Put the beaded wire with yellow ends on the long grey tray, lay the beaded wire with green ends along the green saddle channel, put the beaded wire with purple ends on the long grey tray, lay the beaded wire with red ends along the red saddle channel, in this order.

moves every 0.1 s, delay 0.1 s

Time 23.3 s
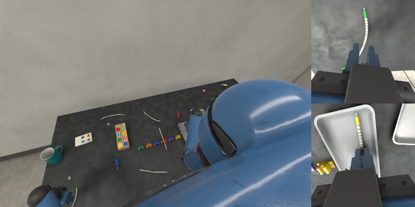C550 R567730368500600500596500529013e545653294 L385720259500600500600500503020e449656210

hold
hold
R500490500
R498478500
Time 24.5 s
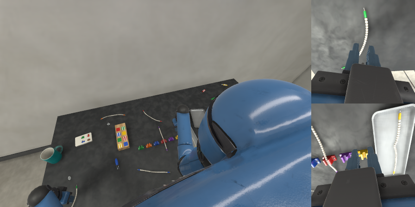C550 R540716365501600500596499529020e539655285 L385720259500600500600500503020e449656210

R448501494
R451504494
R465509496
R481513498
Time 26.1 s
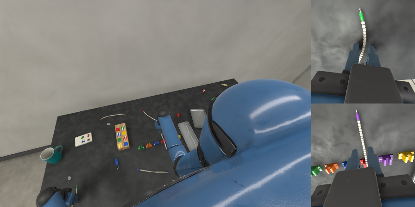C550 R513720362500600500596500529020e535655285 L386731259500600500600500500020e448656211

hold
L500500500500500500480
hold
hold
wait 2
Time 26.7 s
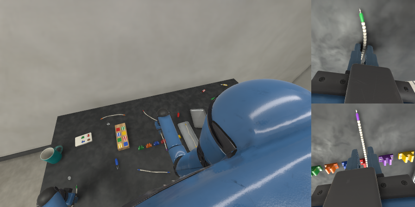C550 R513720362500600500596500529020e535655285 L386732259500600500600500500006e448656211

hold
hold
hold
L500490499
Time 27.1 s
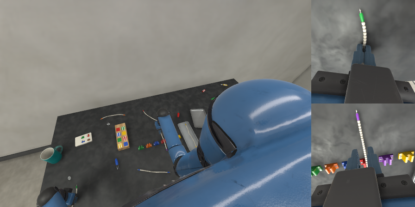C550 R513720362500600500596500529020e535655285 L386732259500600500600500500005e448656211

L500480499
L500471497500499500500
L500463494500498500500
L500456492500498500500
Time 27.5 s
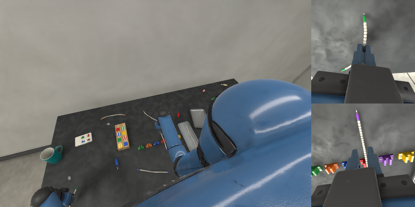C550 R513720362500600500596500529020e535655285 L386722258500600500600500501005e449656210

L501453491500497500500
L507452494500497499500
L515455500499496499500
L526466510499496500500
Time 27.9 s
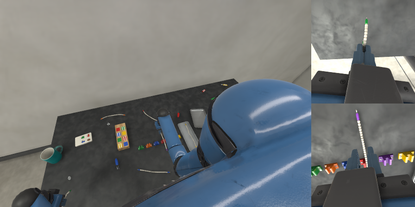C550 R513720362500600500596500529020e535655285 L388701255500600501600500505005e452656208

R500500500 L536478519500497500500
L541490525500497499500
L543498528500497499500
L543500528500497499500
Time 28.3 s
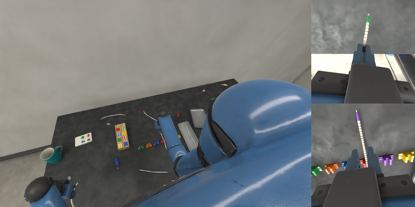C550 R513720362500600500596500529020e535655285 L404693264499600500599501511005e454656206

L543500528501497499500
L543501528501497499500
L543501529500497499500
L543500529500497499500
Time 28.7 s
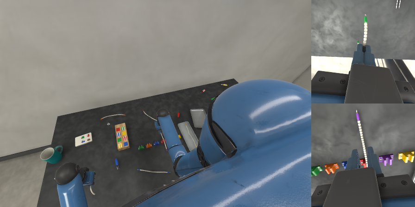C550 R513720362500600500596500529020e535655285 L423693276499600500599501515005e454656205

L543500528500497499500
L543500528501497499500
L543500529501497499500
L543501528500497499500
